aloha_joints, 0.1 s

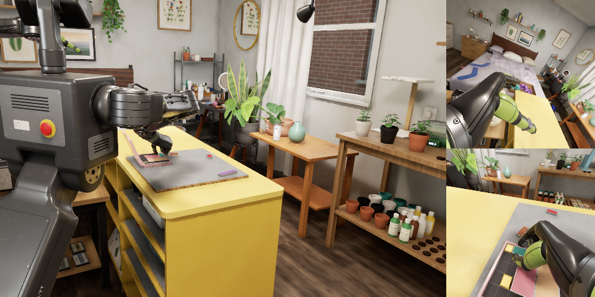R joints 86 6 -115 73 -141 65 -30, 636 10 37, 40 37 -84, 69 -72 2, 13, tips 16 28 124, 15 66 125, 7 45 62, -10 43 56, -22 42 51. L joints 5 120 37 136 68 -77 150, 424 285 486, 84 -30 -45, -39 -91 -12, 96, tips 15 12 123, 21 -106 124, 4 -106 125, -13 -107 122, -28 -104 102. Torso joints 392. Base. Camera -744 -720 511, 92 28 -28, 31 -95 4
[0.084, 2.089, 0.654, 2.382, 1.188, -1.345, 2.623, 1.00, 0.015, 0.012, 0.123, 0.021, -0.106, 0.124, 0.004, -0.106, 0.125, -0.013, -0.107, 0.122, -0.028, -0.104, 0.102, 1.492, 0.100, -2.005, 1.275, -2.463, 1.137, -0.532, 0.13, 0.016, 0.028, 0.124, 0.015, 0.066, 0.125, 0.007, 0.045, 0.062, -0.010, 0.043, 0.056, -0.022, 0.042, 0.051, 0.392, 0.000, 0.000, 0.000]

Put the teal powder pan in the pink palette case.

[0.085, 2.088, 0.654, 2.383, 1.189, -1.346, 2.622, 1.00, 0.015, 0.012, 0.123, 0.021, -0.106, 0.124, 0.004, -0.106, 0.125, -0.013, -0.107, 0.122, -0.028, -0.104, 0.102, 1.520, 0.110, -1.992, 1.301, -2.443, 1.154, -0.545, 0.13, 0.016, 0.028, 0.124, 0.015, 0.066, 0.125, 0.007, 0.044, 0.067, -0.010, 0.042, 0.058, -0.022, 0.041, 0.052, 0.392, 0.000, 0.000, 0.000]
